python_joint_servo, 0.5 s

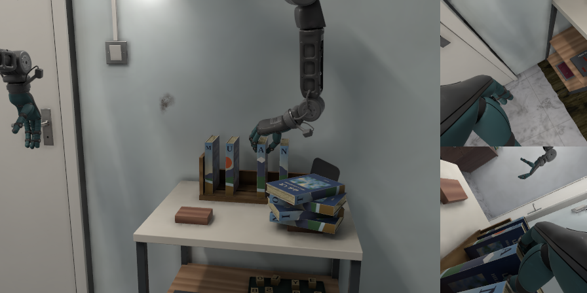R joints -9 75 -73 70 -151 -57 155, 174 -495 178, 52 9 -85, 19 96 22, 22, tips 15 28 124, 22 65 125, 5 65 125, -13 65 122. L joints -40 18 -6 127 12 -81 1, 171 242 246, -55 11 -83, -80 23 56, 96, tips 15 12 123, 21 -106 124, 4 -106 125, -13 -107 122. Torso joints 717. Base. Camera -1154 -115 507, 96 -17 -23, -18 -98 0
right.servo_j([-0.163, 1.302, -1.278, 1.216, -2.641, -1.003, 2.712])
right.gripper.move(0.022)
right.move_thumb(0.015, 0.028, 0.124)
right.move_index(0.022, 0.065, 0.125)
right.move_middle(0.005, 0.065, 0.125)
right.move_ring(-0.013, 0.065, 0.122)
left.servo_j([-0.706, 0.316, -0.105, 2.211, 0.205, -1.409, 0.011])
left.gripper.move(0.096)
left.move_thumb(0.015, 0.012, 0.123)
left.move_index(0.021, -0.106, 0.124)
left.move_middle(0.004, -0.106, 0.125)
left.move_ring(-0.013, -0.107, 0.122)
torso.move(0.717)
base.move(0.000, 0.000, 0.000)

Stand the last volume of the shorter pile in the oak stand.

right.servo_j([-0.165, 1.300, -1.278, 1.215, -2.636, -1.001, 2.704])
right.gripper.move(0.034)
right.move_thumb(0.014, 0.020, 0.124)
right.move_index(0.022, 0.073, 0.125)
right.move_middle(0.005, 0.072, 0.125)
right.move_ring(-0.013, 0.073, 0.122)
